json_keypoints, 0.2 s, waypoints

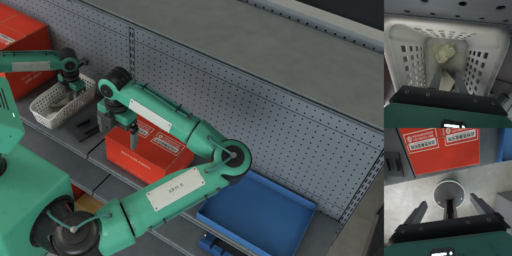R 418 -71 261, 0 1 -100, -1 -100 -1, 110. L 639 353 19, 0 0 -100, -10 -100 0, 30. Base. Camera -235 -654 1182, 63 32 -71, 53 -84 9
{"right": {"points": [418.0, -72.8, 381.3, 418.5, -6.5, 262.1, 416.7, -136.1, 260.5]}, "left": {"points": [639.5, 352.2, 138.7, 636.9, 327.7, 18.6, 641.8, 377.8, 18.9]}, "base": [0.0, 0.0, 0.000]}

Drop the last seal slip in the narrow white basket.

{"right": {"points": [417.5, -72.5, 381.3, 418.8, -6.4, 261.9, 416.8, -136.0, 260.6]}, "left": {"points": [639.3, 352.8, 138.9, 637.1, 328.2, 18.8, 641.7, 378.4, 19.0]}, "base": [0.0, -0.5, 0.000]}
